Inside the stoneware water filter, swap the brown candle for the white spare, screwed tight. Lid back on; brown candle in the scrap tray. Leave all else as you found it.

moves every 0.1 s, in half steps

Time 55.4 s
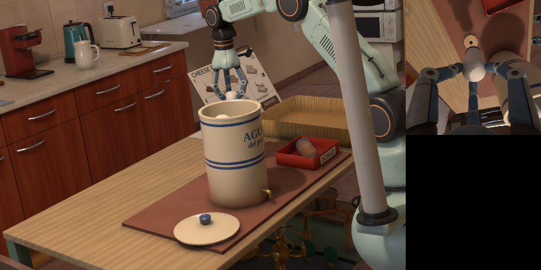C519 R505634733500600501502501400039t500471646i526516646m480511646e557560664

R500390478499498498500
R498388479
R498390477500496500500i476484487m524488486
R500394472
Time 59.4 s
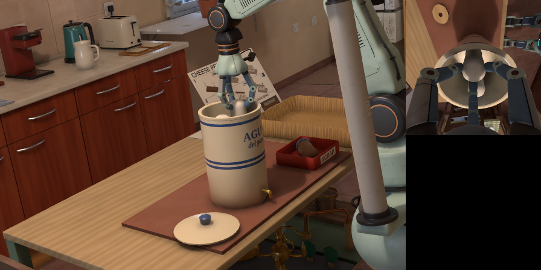C519 R508631689501600501525501403039t500471646i527515646m481511646e571540636

R500508500
R500510500
R500510500
R500508500
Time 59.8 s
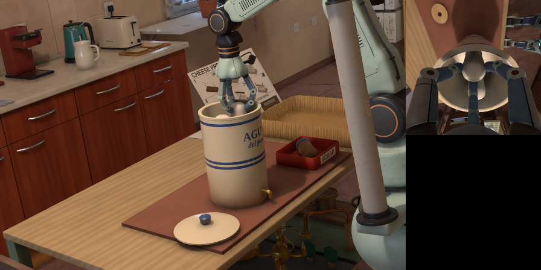C519 R508634689501600501525501403039t500471646i527515646m481511646e570540637

R500508500
R500508500
R500508500i475485487m523488487
R500508500
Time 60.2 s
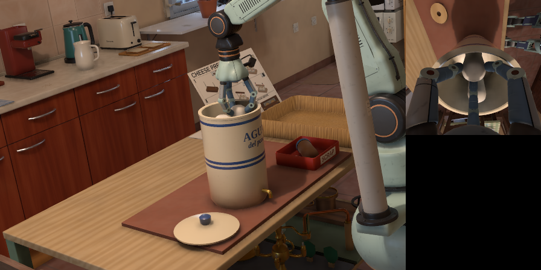C519 R508636689501600501525501403039t500471646i527515646m481511646e570541637

R500510500
R500498500
hold
hold
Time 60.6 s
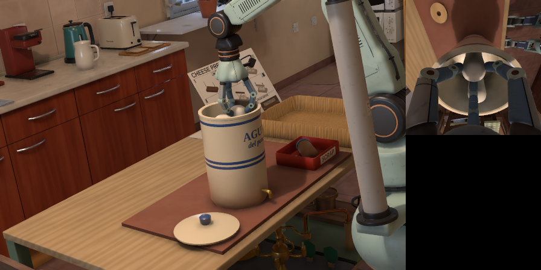C519 R508636689501600501525501403039t500471646i527515646m481511646e570541637

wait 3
R502500499t500516494i479488490m518490490
Rt500506498i492495497m507496497
Rt500499500i501500500m499500500
Rt500497500i503501500m498502500
Rt500497500i503502500m498502500
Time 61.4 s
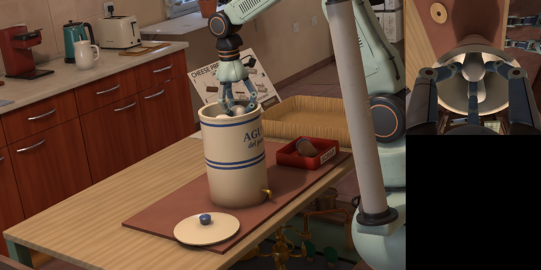C519 R508636689501600501525501403044t500468646i529516646m479512646e570540637

Ri502501500
Ri500501500
R500492500498504501500i498499500
R503484501497506503500t500503501i497499501m499500501
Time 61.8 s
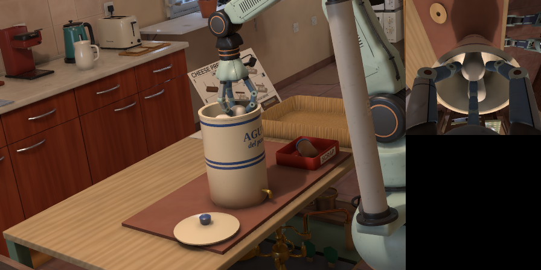C519 R508634689501600500523500403046t500467646i529517646m478513646e570540637

R505478502t500504501i497498501
R506476504t500508501i493496501m503498501
R504482505500492500500t500505500i490495500
R503488503500480500500t500506500i495497500m504498500
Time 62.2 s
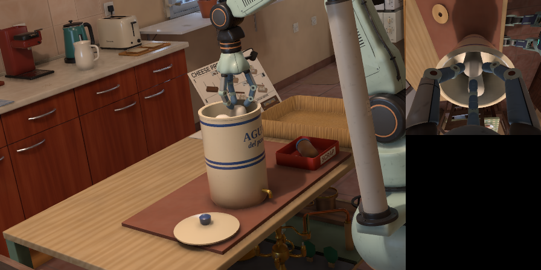C519 R509630690500600500526500404034t500474647i522513647m480512647e572540636

R501494502500474500500t500505500i495497500
R500498500500472500500t500507498i494497497m507496497
R500500500500474500500t500503500i497499500m501499500
R500500500500474500500
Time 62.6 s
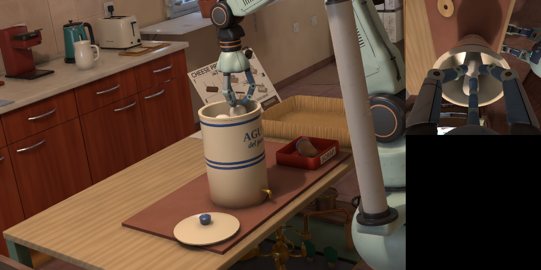C519 R509630690500600500545500411024t500480646i517510646m484510646e572540636

R500504500500474500500
R500506500500474500500
R500504500500484500500
hold
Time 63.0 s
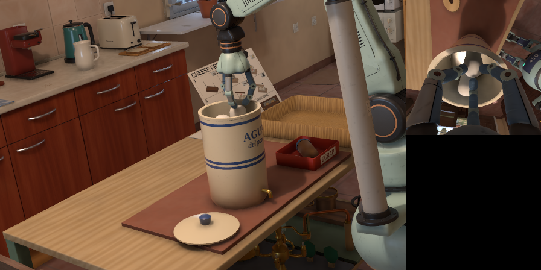C519 R509630690500600500558500419026t500479647i518511647m482510647e572540636

hold
R500510500
R500520500500508500500
R500516500500548500500
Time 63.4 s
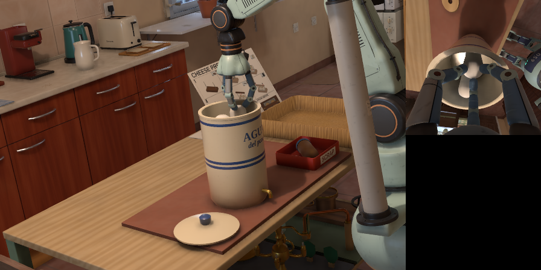C519 R509632690500600500556500417026t500479647i519511647m482511646e571540637

R500512500500594500500
R499510503499616498500
R501510502499618498500i499500499m498500501
R501510502499620498500t500500499
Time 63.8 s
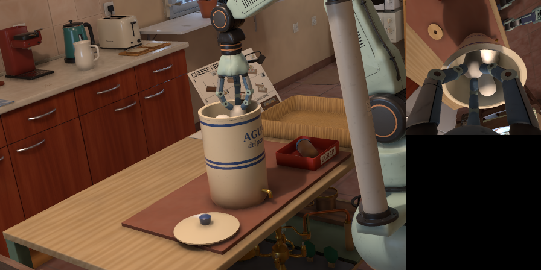C519 R509632690499600500472500404027t500479647i519511647m483511646e571540637

R501510502499620498500
R501510502499620498500i499499499
R502510499499622498500m497498502
R502510499499622498500t500501499i496498498m500498500
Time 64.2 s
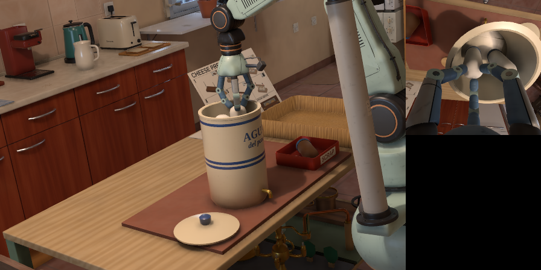C519 R509632690499600500407499462027t500479646i519511646m482512646e571540637

R502510499497620499500t500505498i492496497m505495498
R502510499497620499500
R502508499497620499500m505496498
R502508499497620499500t500504499
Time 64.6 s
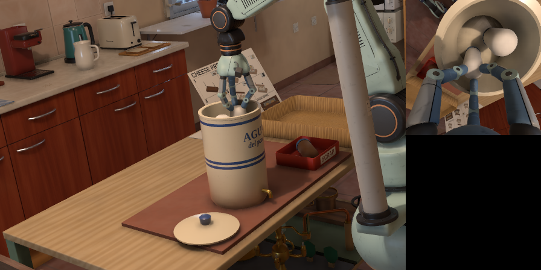C519 R509632690499600500408499539027t500480645i519510646m482512645e571540637

R502508499497620499500
R502508499497620499500
R502508499497618499500
R501508497500620500500
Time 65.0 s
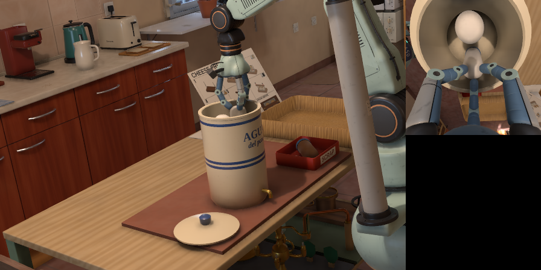C519 R509632690500600500472500596027t500480646i519510646m482512645e571540637

R501508497500620500500
R501508497498620501500
R499508498498620501500
R499508498498620501500
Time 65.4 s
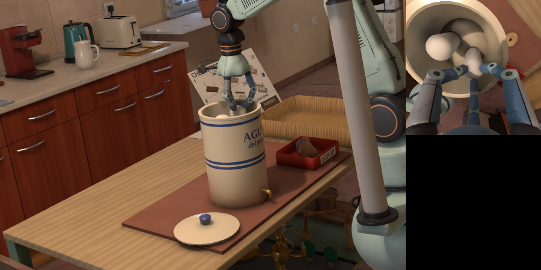C519 R509632690500600500566500575027t500480646i520511647m482512645e571540637

R499508498498622501500
R499508498498620501500
R499508498500620500500
R500508500500620500500
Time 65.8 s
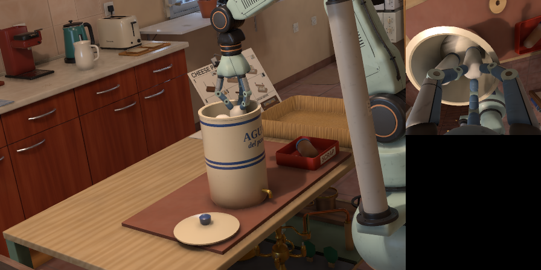C519 R510632690500600500600500496027t500480646i520510647m482512645e571540637

R500506500500612500500
R498496501500570500500t500501499i495498498m503497499
R498484501500518500500t500497500i500501499m499499500
R500484500500456500500t500493501i504503500m495502501
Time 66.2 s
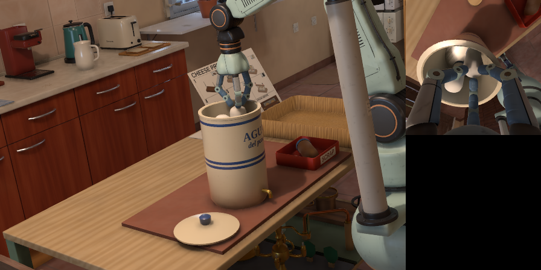C519 R509631690500600500591500458022t500481645i516509645m484510645e571540636

R502492499500408500500t500497501i502501501m497501501
R500498500500386500500t500504500i495497499m503498500
R500500500500384500500t500503501i499499501m501499501
R500502500500382500500t500506498i493496497m507496497
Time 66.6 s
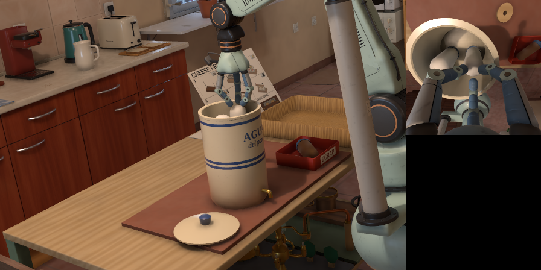C519 R509630690500600500590500544024t500480646i517509646m483510646e572540636

R500500500500380500500t500499501i502501501m499501501
R500500500500382500500
R500500500500382500500
R500500500500380500500m498501501
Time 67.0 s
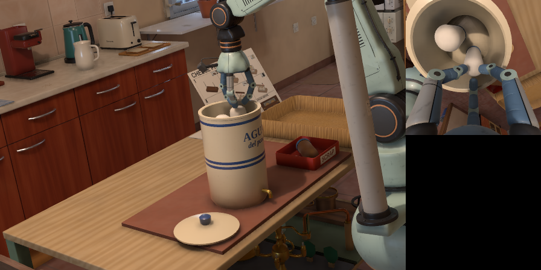C519 R509630690500600500522500598025t500479647i518510646m482511646e572540636

R500500500500384500500
R500500500500382500500
R500500500500382500500
R500500500500382500500
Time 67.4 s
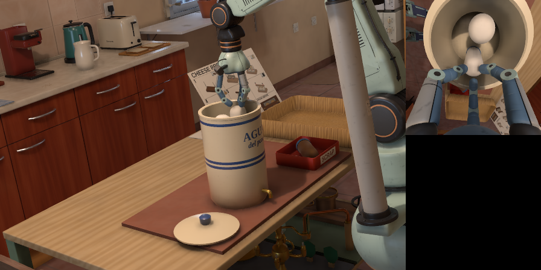C519 R509630690500600500438500579026t500479647i518510646m482511647e572540636

R500500500502380499500
R500502500502382499500
R500500500500382500500
R500500500499382498500
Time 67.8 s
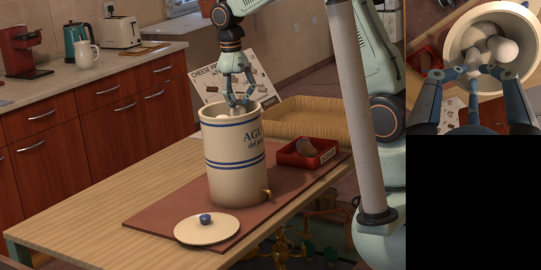C519 R510630690500600500400500501026t500479647i518510646m482511647e572540636

R500500500500384500500
R498500501500382500500
R500500500500380500500
R500502500502380499500
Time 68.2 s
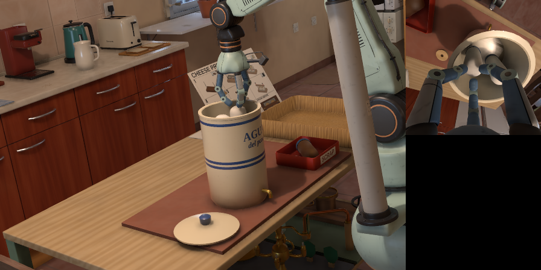C519 R509630690500600499436500423026t500479647i518510646m482511647e572540636

R500500500502382499500
R500500500500382500500
R500500500500380500500
R500504500500382500500
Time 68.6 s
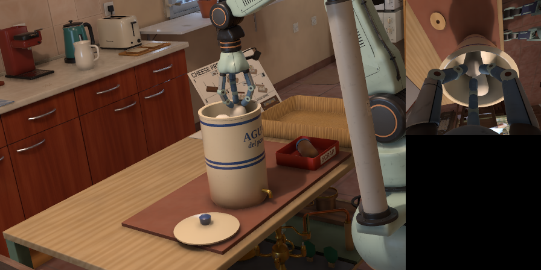C519 R509630690500600500520500402026t500479647i518510646m482511647e572540636

R500508500500388500500
R500506500500432500500
R500502500500476500500
hold
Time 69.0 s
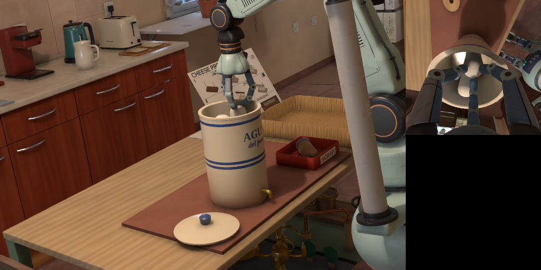C519 R509631690500600500558500419026t500479647i518510646m482511647e571540637

hold
R500508500
R501516502500508500500
R501514502500550500500
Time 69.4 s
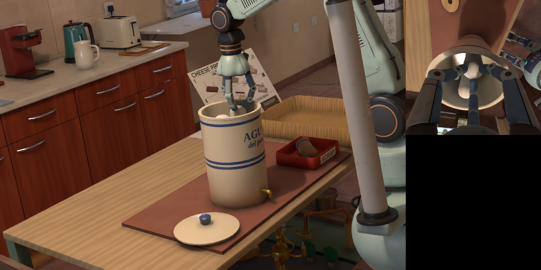C519 R510632690500600500553500415026t500479647i518510646m481512646e571540637

R500512500500594500500i501501501
R498510501500616500500
R499510503500620500500
R499510503500620500500i500502501m500498500
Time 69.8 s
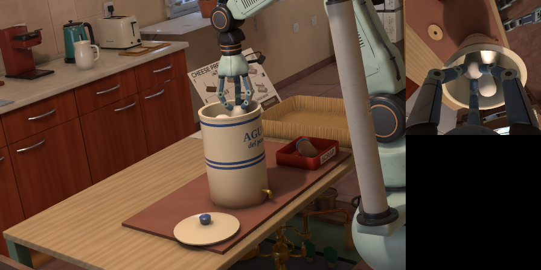C519 R509632690500600500472500404027t500479647i519510646m482512646e571540637

R501510502500620500500m500497501
R501510502500622500500i500502502
R501510502500620500500i500503502
R501512502499620498500t500500499m499497500
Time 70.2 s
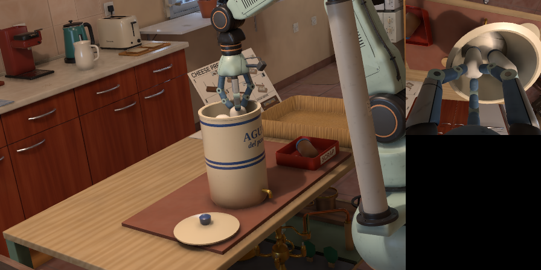C519 R509632690500600500408500462027t500479647i518510646m482512647e571540637

R501512502497622499500m499496500
R501512502498622501500
R501512502500620500500
R501512502499620498500
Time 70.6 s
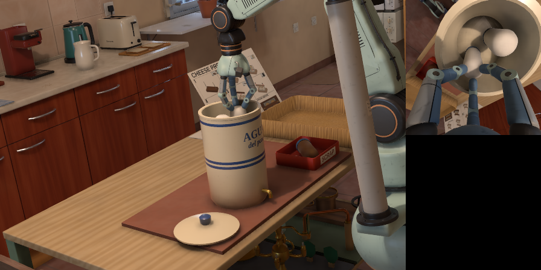C519 R509632690499600500412499548027t500479646i519511647m481510647e571540637

R503510501499622498500t500500501
R502510499499620498500
R501510497497620499500
R499510498498618501500m499499501
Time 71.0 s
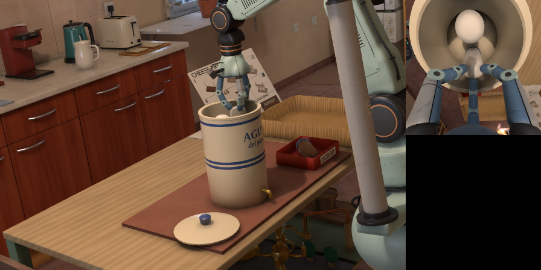C519 R509633690500600500482500598027t500479647i519513648m482510646e571540637

R500510500500622500500i500499499
R499510498498622501500
R499510498498622501500i499499499
R498510501500620500500i499499499m498499501
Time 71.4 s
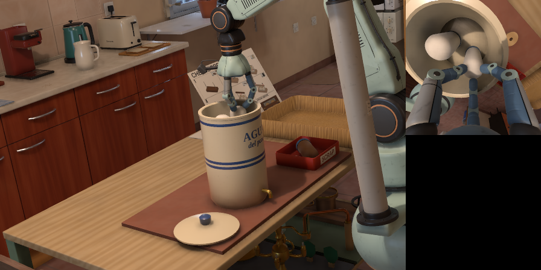C519 R510633690500600500566500575027t500478647i519512647m482510646e571540637

R498510501500620500500i499499499
R498510501501620502500
R498510501501620502500
R498510501500618500500i500499500
